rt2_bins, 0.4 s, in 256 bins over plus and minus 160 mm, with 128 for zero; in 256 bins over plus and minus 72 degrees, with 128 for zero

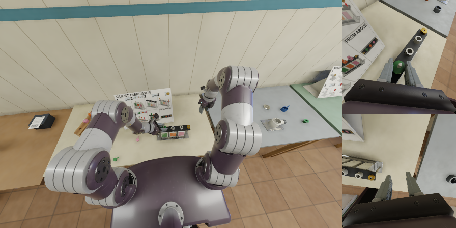R 450 -301 1067, 0 0 -100, 33 -95 0, 38. L 395 -12 992, 29 -65 -70, -91 -41 0, 32. Base. Camera 13 -11 1710, 56 -8 -82, -14 -99 0

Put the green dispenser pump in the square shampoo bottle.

0 128 128 128 128 128 128 151 129 128 125 128 128 128 195 128 128 128
